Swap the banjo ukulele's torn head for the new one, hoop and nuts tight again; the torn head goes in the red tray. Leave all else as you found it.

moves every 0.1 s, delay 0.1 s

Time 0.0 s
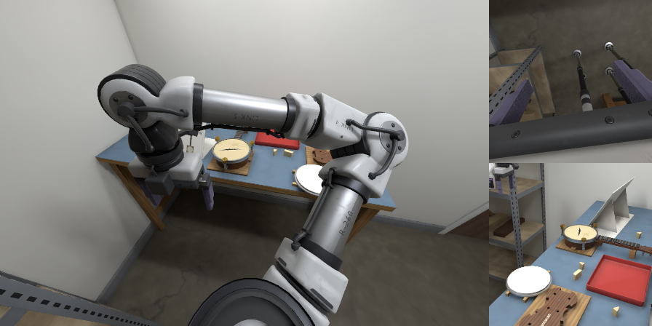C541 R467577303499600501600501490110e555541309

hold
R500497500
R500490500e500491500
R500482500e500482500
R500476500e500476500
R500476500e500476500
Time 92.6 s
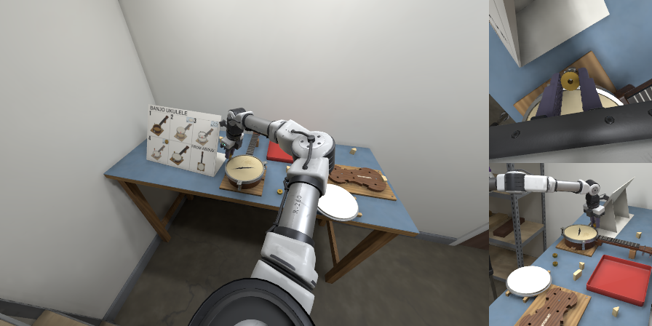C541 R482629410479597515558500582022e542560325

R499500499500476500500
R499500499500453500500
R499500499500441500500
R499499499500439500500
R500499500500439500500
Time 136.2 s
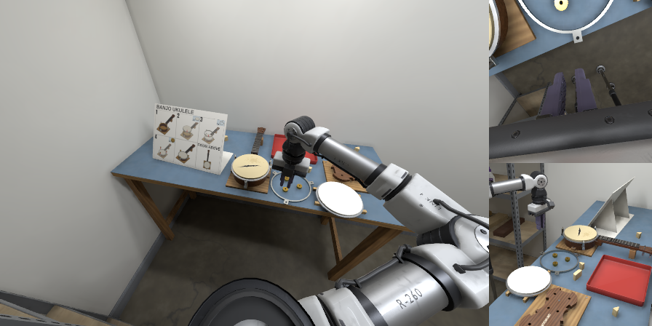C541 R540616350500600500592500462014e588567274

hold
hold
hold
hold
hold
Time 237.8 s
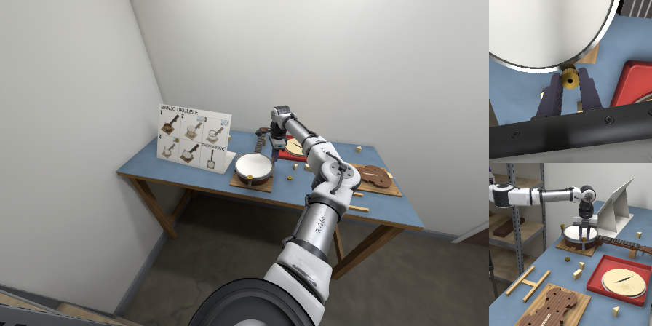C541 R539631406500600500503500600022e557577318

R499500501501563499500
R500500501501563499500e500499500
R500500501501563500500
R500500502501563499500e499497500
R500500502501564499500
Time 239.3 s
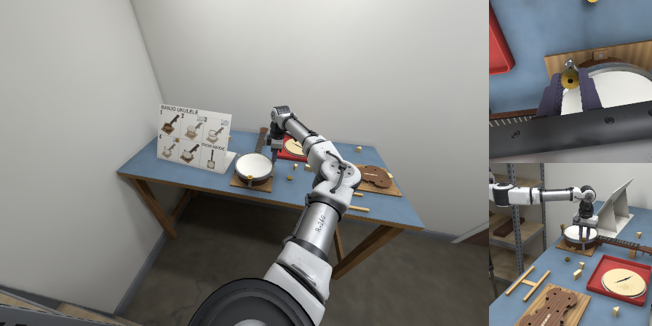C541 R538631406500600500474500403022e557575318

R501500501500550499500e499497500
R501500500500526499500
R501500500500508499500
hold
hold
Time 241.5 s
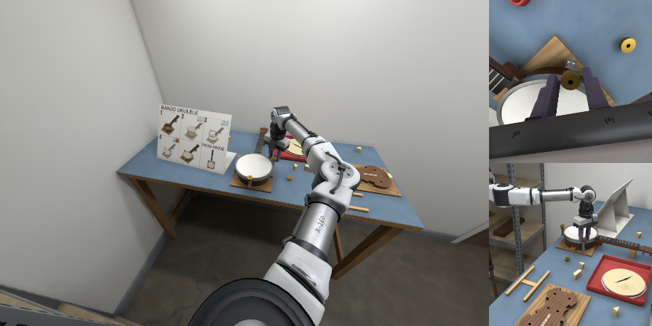C541 R539631406501600500582500443032e557575318

R500499500499437501500e499500501
R500500500499437500500
R500500501500436500500e499497501
R500501500500436500500
R500499500500437500500
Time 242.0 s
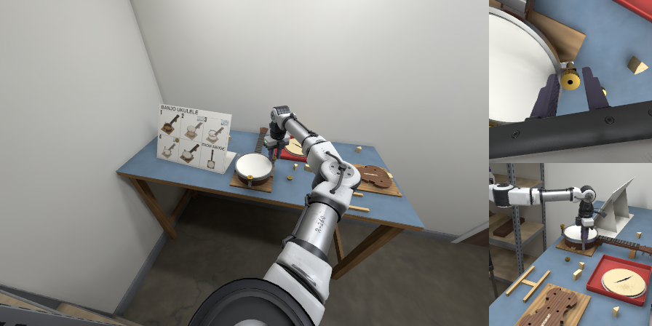C541 R539631406500600500587499550032e557575318

R500500500499437500500e499501501
R500500500499437501500
R500500500499437501500e499499501
R500501500500437500500
R500500500500437500500e500498500
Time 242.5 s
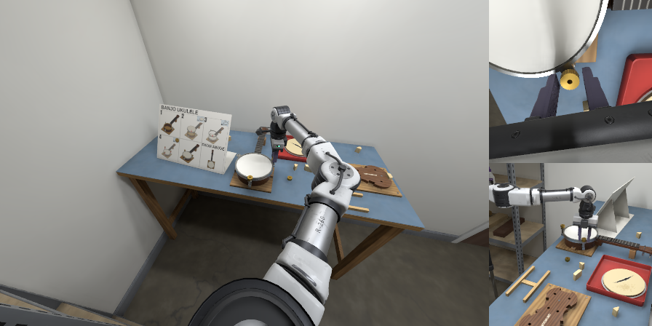C541 R539631406500600500493500600032e557576318

R500500500500437500500
R500499500499437500500
R500499500499437501500e500501499
R500501500500450501468
R500501500500474500500
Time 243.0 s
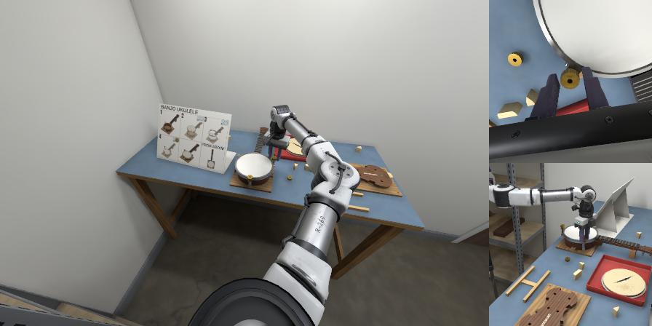C541 R539630406501600500407501537032e557576318

R500501500
hold
hold
hold
R500500500500513500500
R500500500501537500500e501497500
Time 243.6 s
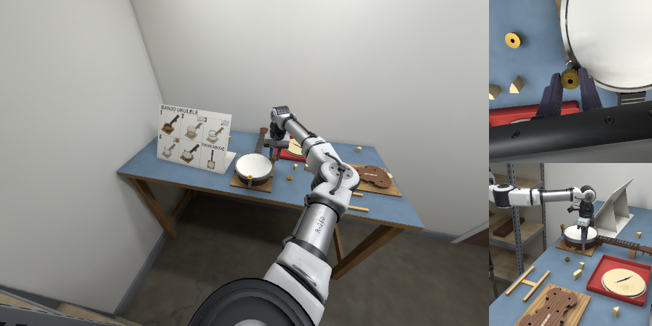C541 R539631406501600500401501515023e557577318

R500500500501556500500
R500500500501562499500e500499501
R500500500500563499500
R500500500500563499500e499498500
R500500500500563499500
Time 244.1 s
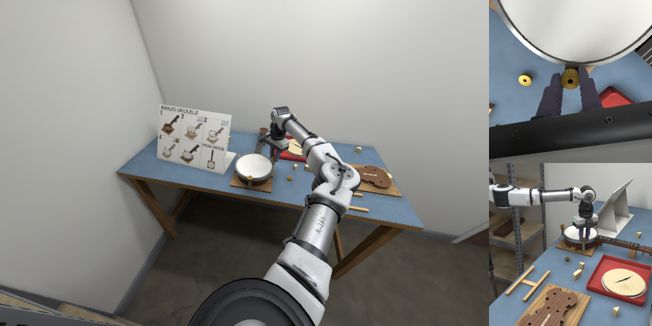C541 R539632406500600500449500586023e557577318

R500500501500563499500e498497501
R500500501500563499500
R500500501501564499500
R500500501501564499500e500499500
R500500501501563500500
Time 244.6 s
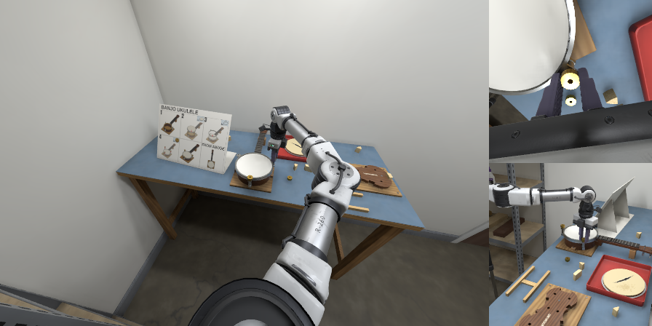C541 R539631406501600500556500583023e557576318

R500500501501563499500e500496499
R500500501501563499500
R500500501501563499500
R500500501501564499500e500499500
R500500501501564499500
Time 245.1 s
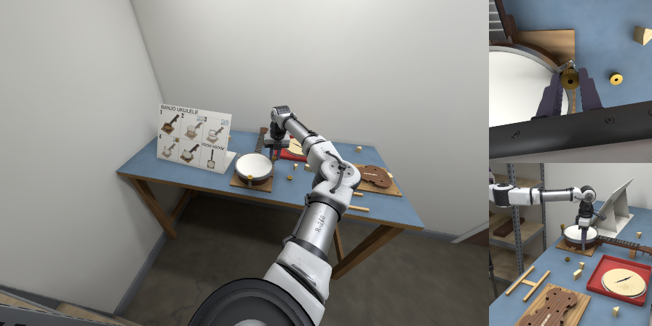C541 R539631406500600500599500486022e557576318

R500500501501563499500
R500500501501563499500e500498500
R500500501501564499500
R500500501501564499500e500496499
R500500501500564500500
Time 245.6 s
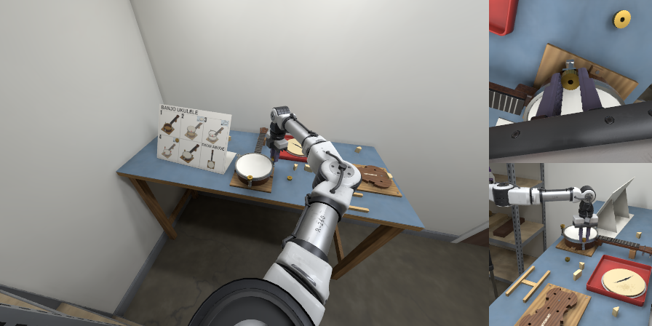C541 R539631406501600500530500405022e557575318

R500500501500563500500
R500500501501564499500e500499500
R500500501501551499500
R500500501500527500500
R501500500500509500500
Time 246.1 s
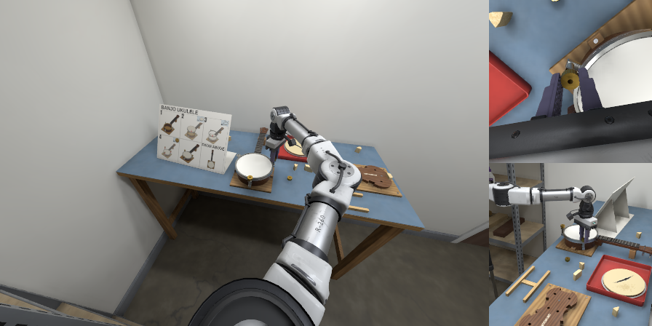C541 R539631406501600500432501427023e557575318

hold
R501500500
R501500500500501500511
hold
hold
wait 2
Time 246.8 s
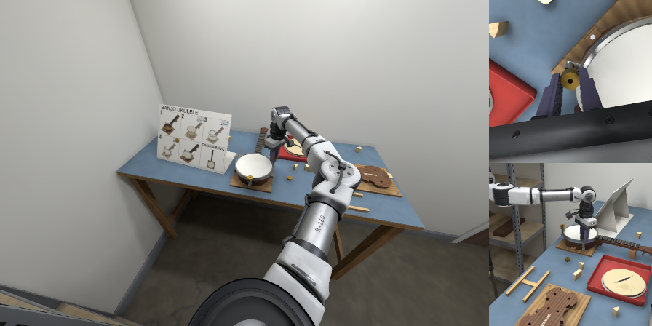C541 R539631406500600500427500432028e557575318

hold
R499494500499490499500
R500484500498471498500
R503477498498455497506e497484501
R508477493498448496500e504483496
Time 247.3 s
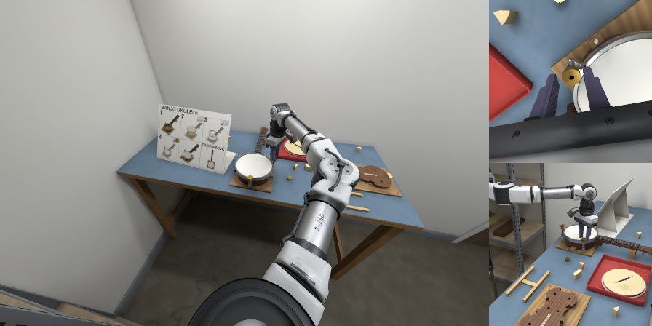C541 R539627406503600499446501416040e556574318

R515482487498446495500e514486487
R520492483499446495500e523492480
R522499481500446496500e529496473
R523501481501446496500e530499471
R522503482502446496500e530502468
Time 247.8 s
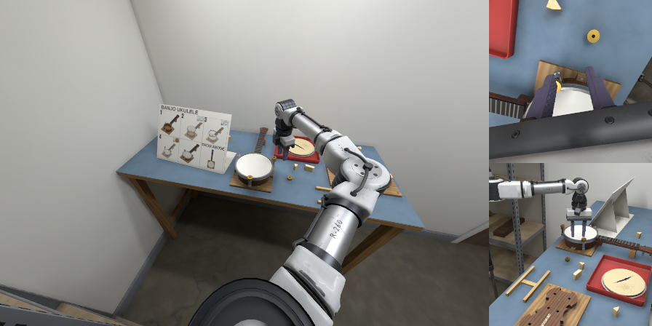C541 R548621399511599505538501408040e564568311

R521508482502446497500e529507467
R518514485503445498500e527513467
R514520488504445499500e523517470
R509525491504446499500e518522475
R506528494504446500500e513524480
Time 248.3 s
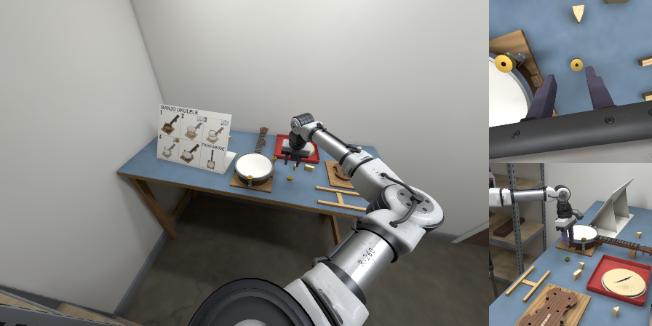C541 R557628391504598520598500480040e579572294

R502527497504448501500
R501525499503454501500
R499517500502466501500
R500509500501483501500
hold
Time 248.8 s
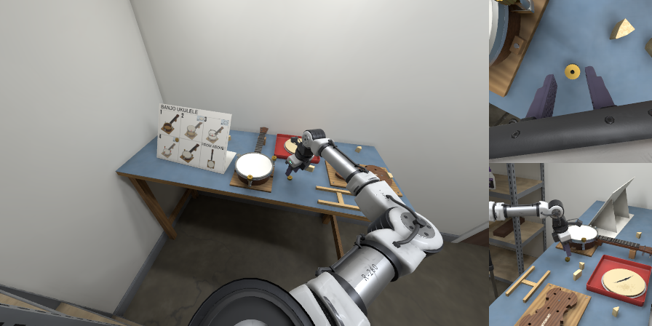C541 R558639390487597522585500553040e582584288

hold
hold
R500508501500500500496e499500502
R501516501500500500494
R501520501
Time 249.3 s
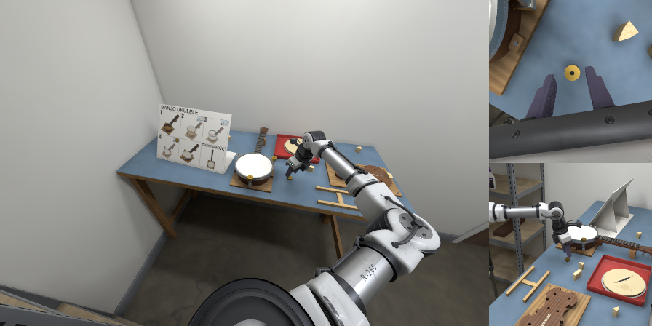C541 R558642390486597522584500554040e582586288

R501520501
R500514501
R500510500500500500466
R500504500
hold
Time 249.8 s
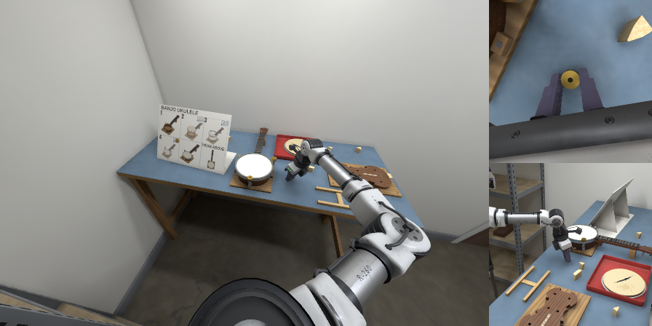C541 R558649391486597522584500554023e582590289

hold
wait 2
R500490500500495500500
R499476500500490500500e500487504
R498459501500485500500e499479506
R495450501499481500500
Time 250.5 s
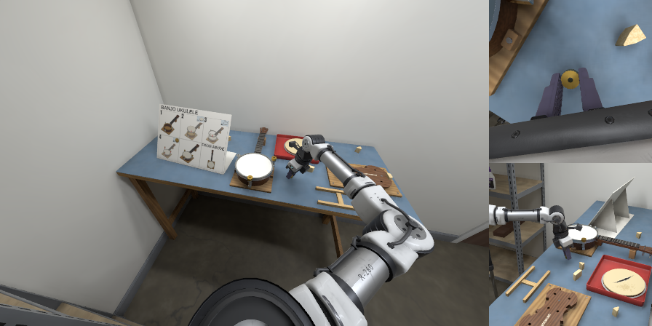C541 R558643391484597521579500561023e582587289

R484448506500477500500
R470453512500476500500
R455468518500475500500e477481534
R445484522499475500500e470487538
R441495524500475500500e466495540
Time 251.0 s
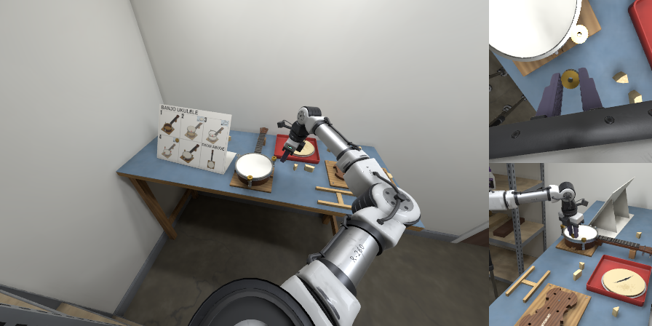C541 R544621396477597512547500588023e576577299

R440499524500475500500e461498540
R441499524500475500500e456498540
R440501524500475500500e450500539
R441500525501476500500e446499536
R444501523501477500500e442498533
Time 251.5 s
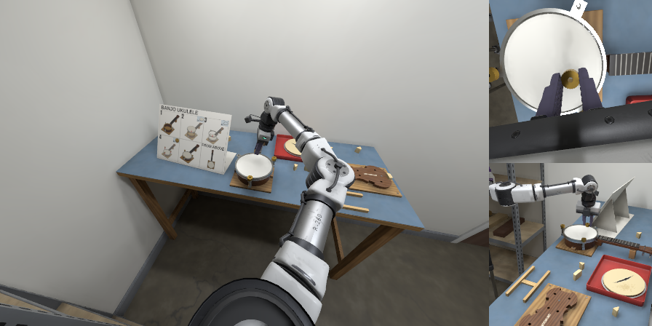C541 R513620409475597500504501600023e554575320

R452502520501479500500e444498526
R462507516501482500500e449499521
R478513509500487500500
R491516504500491500500
R499512501
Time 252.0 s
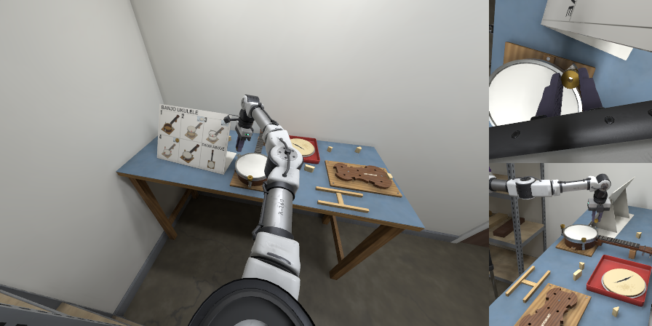C541 R494624416476597492472501596023e528575332

hold
R501500500
hold
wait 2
R500504499
R501507498500499501500
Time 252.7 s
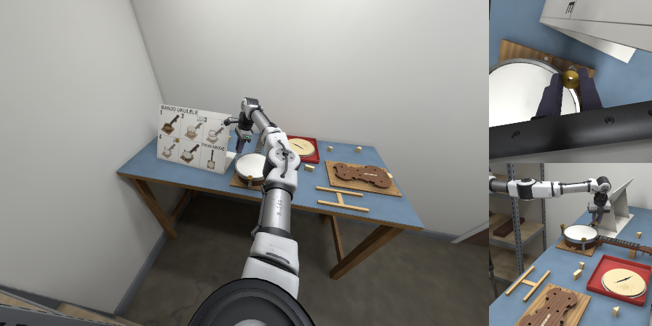C541 R494627417476597492470500595023e526577333

R501508499
R500505500
R499504500
R500504500
hold
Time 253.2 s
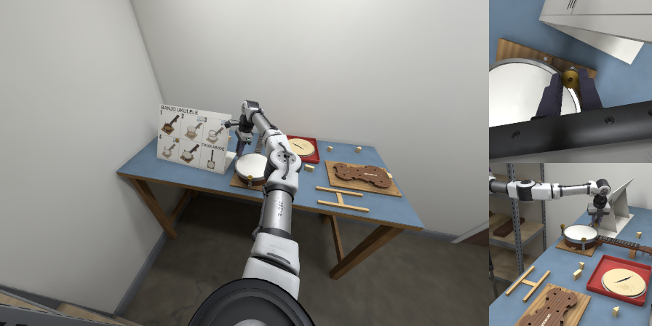C541 R494630416475597492469500595023e528579333

hold
R500503501500523499500
R500503501500546499500
R500503501500558500500e542503485
R501503502500560500500
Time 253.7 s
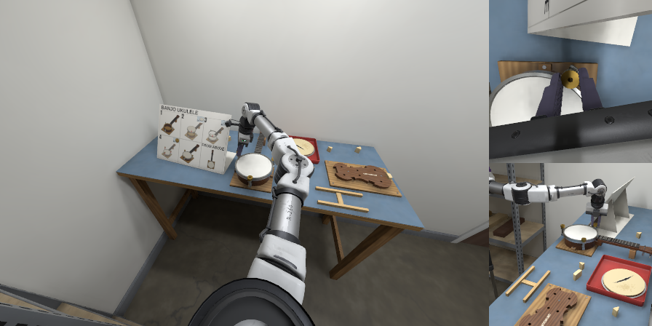C541 R494630417474597503510500600023e535580330

R501503502500560499500e523494489
R501504502500561499500
R502504502500561499500e507488495
R503504502500561500500e500488499
R503503501500548500500e495491503
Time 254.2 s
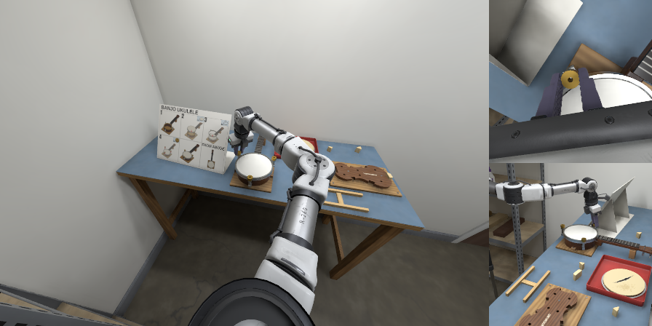C541 R494628417490597524592500540023e546576325

R502501501500525499500
R502500501
hold
hold
R502498501
R502497501
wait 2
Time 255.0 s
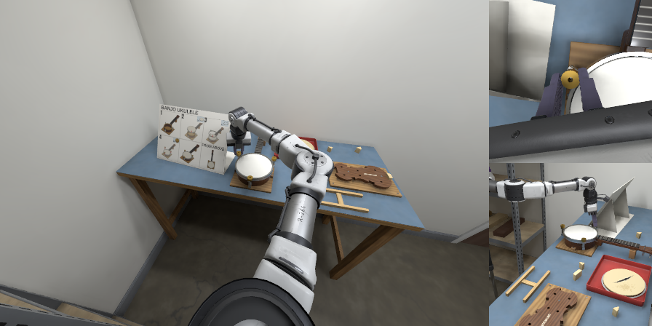C541 R494629417497597525600500509023e544574326

R502498501501501500500
R501500501501501500510
hold
hold
hold
hold
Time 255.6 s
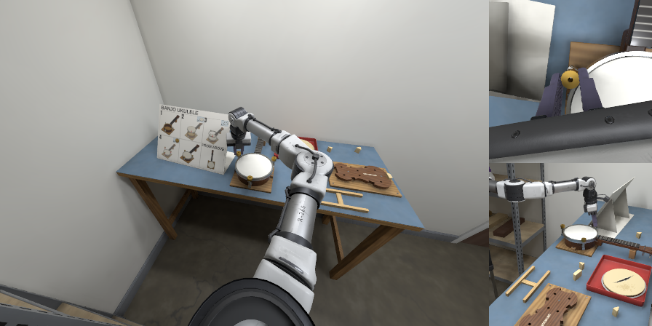C541 R494629417497597526600501508025e544574326

hold
R500501499500496499500
R499502499500476500500
R498502499500454500500e507509496
R499502499500443501500
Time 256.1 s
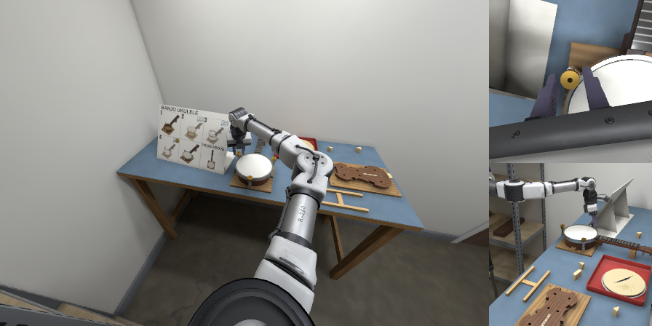C541 R494630417495597525598500521033e545575325

R499500500500440501500e494510504
R499500500499439501500
R499500500500439500500
R499501499500441500500e470503513
R500500500501442500500
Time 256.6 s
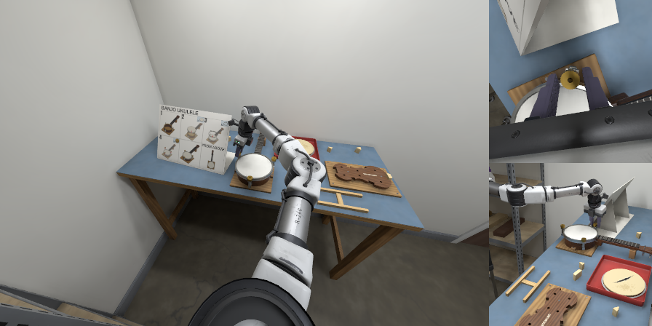C541 R494631417475597508531500595033e541581328

R501499500500454501467
R500499500500476500500
hold
hold
hold
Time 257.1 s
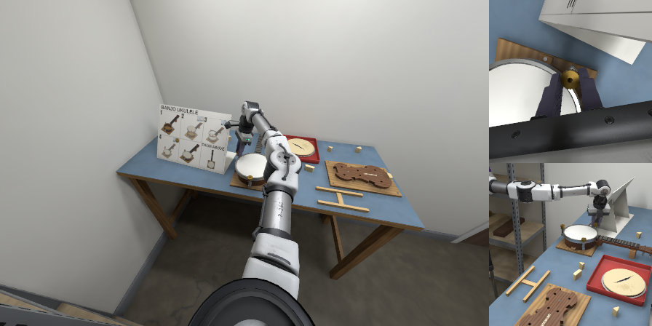C541 R494630416475597492470500595023e528580333

R500500500
R500500500500512500500e514499496
R500500501500534500500
R500500501501551499500e540501486
R500500501500558499500
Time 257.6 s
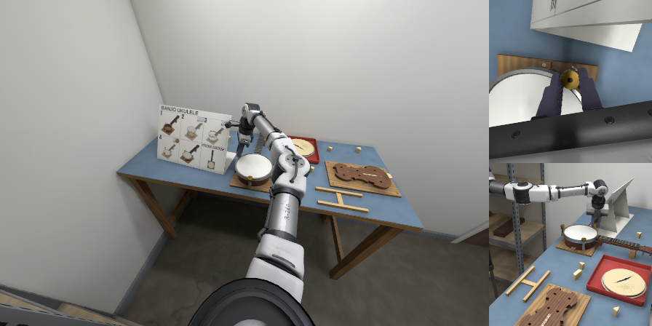C541 R494631416474597500500500600022e533580331

R500500501500559500500e527494488
R500500500500560500500
R500500500500560500500
R500500500500560500500e502488499
R501500500500557500510
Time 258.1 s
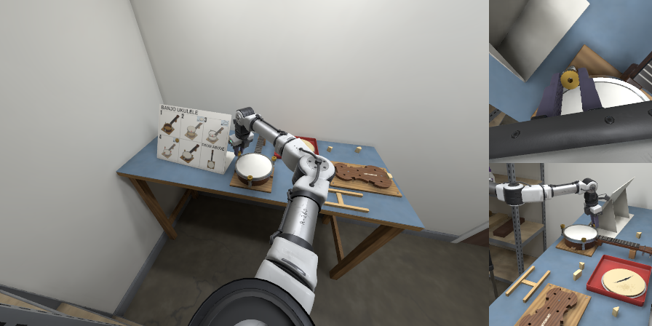C541 R494630417487597523587500549022e546577325

R500500500500537500500
R500500500500515500500
hold
hold
hold
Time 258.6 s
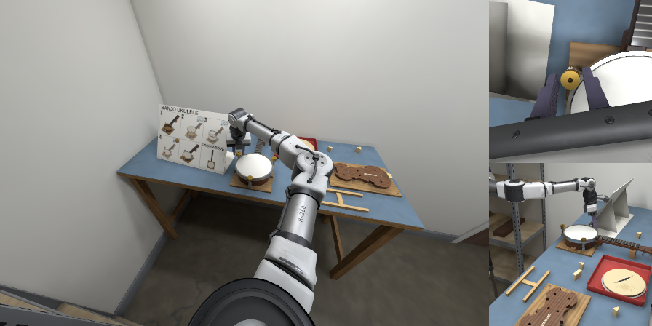C541 R494630417498596526600500508032e545575326

R500500500500496500500
R500500500500476500500e505502497
R500501500499454500500
R500501500499442500500e501510499
R499500500500440501500
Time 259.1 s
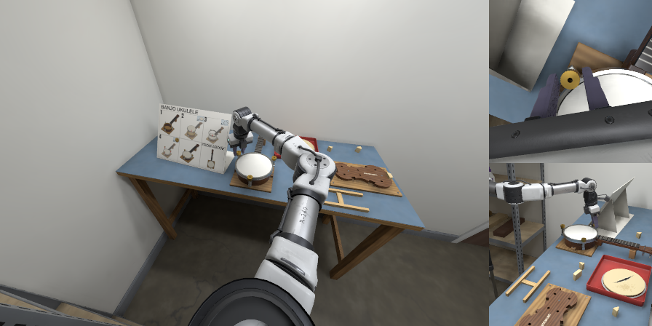C541 R494629417488597522587500548032e546575325

R499499500500440501500e487507506
R500500499500440501500
R499500499500440500500
R500501500500441500500
R500500500500454500468
